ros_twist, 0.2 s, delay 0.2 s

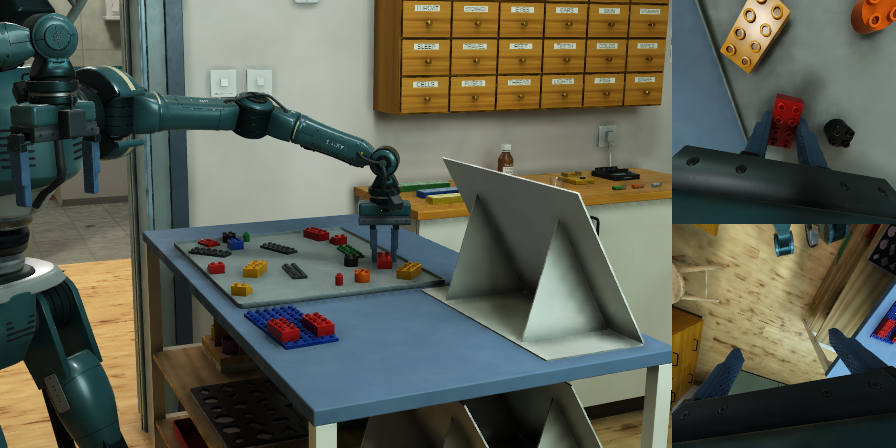R 369 -194 286, 0 0 -100, 0 100 0, 110. L 446 631 25, 1 -1 -100, -85 -52 -1, 30. Base. Camera 1318 -1042 503, -50 84 -21, 86 51 0

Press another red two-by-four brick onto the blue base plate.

right_twist: {linear: {x: 0.000, y: 0.000, z: 0.000}, angular: {x: 0.00, y: 0.00, z: 0.00}}
right_gripper: {position: 0.110}
left_twist: {linear: {x: 0.021, y: -0.160, z: 0.083}, angular: {x: -0.01, y: 0.02, z: 0.15}}
left_gripper: {position: 0.021}
cmd_vel: {linear: {x: 0.000, y: 0.000}, angular: {z: 0.00}}
